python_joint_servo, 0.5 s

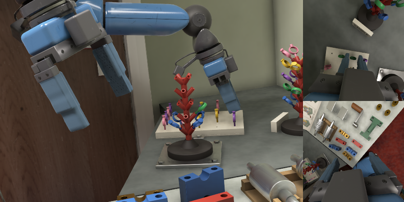R joints -2 -8 130 0 -102 31, 433 -205 213, 34 1 -94, -46 -87 -18, 94. L joints 9 28 54 6 -64 -18, 658 290 57, 33 -4 -94, -12 -99 0, 28. Torso joints 788. Base. Camera 548 -781 350, -8 97 -24, 99 5 -11
right.servo_j([-0.027, -0.138, 2.262, 0.005, -1.774, 0.548])
right.gripper.move(0.094)
left.servo_j([0.163, 0.489, 0.942, 0.107, -1.112, -0.316])
left.gripper.move(0.028)
torso.move(0.788)
base.move(0.000, 0.000, 0.000)

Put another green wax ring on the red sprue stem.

left.servo_j([0.162, 0.508, 0.853, 0.108, -1.031, -0.317])
